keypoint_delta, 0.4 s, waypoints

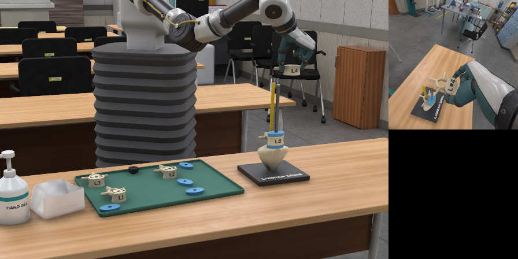R 280 225 1530, -10 93 34, 96 -1 30, 30, tips 15 16 124, 15 77 125, 6 45 63, -10 43 56, -22 42 51. Base. Camera 575, 0 26 97, 100 -1 0

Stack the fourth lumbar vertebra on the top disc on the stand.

R490497497517501504488500495t501513498i501488498m500500500r500500500l500500500 B511509523
